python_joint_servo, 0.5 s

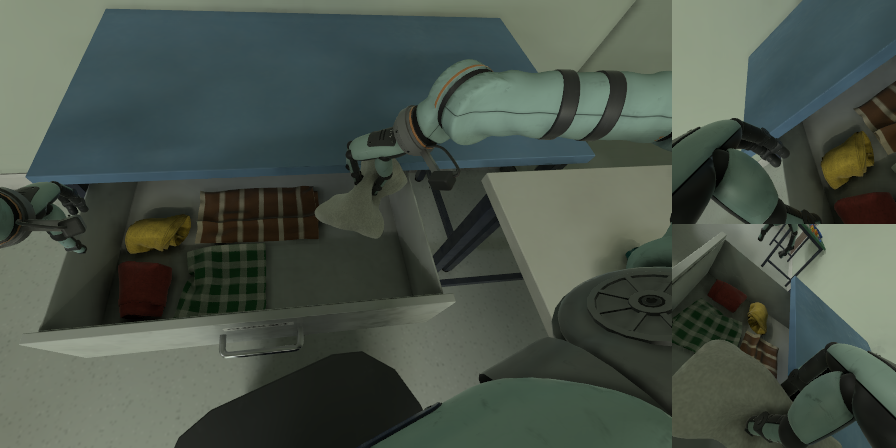R joints 51 91 -47 134 93 -50 25, 415 -223 896, 1 0 -100, 65 76 0, 10, tips 21 16 105, 18 39 105, 4 37 105. L joints 72 71 -68 126 70 -86 104, 499 197 874, 0 0 -100, -100 1 0, 58, tips 12 -4 104, 18 -75 106, 4 -75 105. Torso joints 192. Base. Head -24 50. Camera 158 -32 1294, 43 -26 -86, -40 -91 8
right.servo_j([0.882, 1.594, -0.817, 2.333, 1.617, -0.879, 0.428])
right.gripper.move(0.010)
right.move_thumb(0.021, 0.016, 0.105)
right.move_index(0.018, 0.039, 0.105)
right.move_middle(0.004, 0.037, 0.105)
left.servo_j([1.258, 1.240, -1.183, 2.198, 1.215, -1.501, 1.816])
left.gripper.move(0.058)
left.move_thumb(0.012, -0.004, 0.104)
left.move_index(0.018, -0.075, 0.106)
left.move_middle(0.004, -0.075, 0.105)
torso.move(0.192)
base.move(0.000, 0.000, 0.000)
head.move(-0.419, 0.873)

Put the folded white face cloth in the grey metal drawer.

right.servo_j([0.865, 1.389, -0.884, 2.316, 1.542, -0.899, 0.284])
right.gripper.move(0.000)
right.move_thumb(0.017, 0.051, 0.093)
right.move_index(0.014, 0.021, 0.094)
right.move_middle(0.004, 0.028, 0.099)
left.move_thumb(0.012, -0.005, 0.104)
left.move_middle(0.004, -0.075, 0.106)
